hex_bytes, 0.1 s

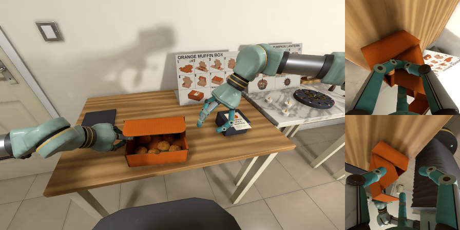R 126 345 375, -45 88 -13, 19 -5 -98, 81, tips 0 -48 147, 42 24 146, -42 24 147. L -177 411 356, 39 70 60, -52 -36 77, 1, tips 0 4 146, 6 -4 145, -11 -8 148. Base. Head -8 40. Camera 526, 0 64 77, 100 0 0

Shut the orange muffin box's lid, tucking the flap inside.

73675A7CD7338596DC6EE800800800800800800800800800800800800800800800F53800800800800800800800800800800800800800800
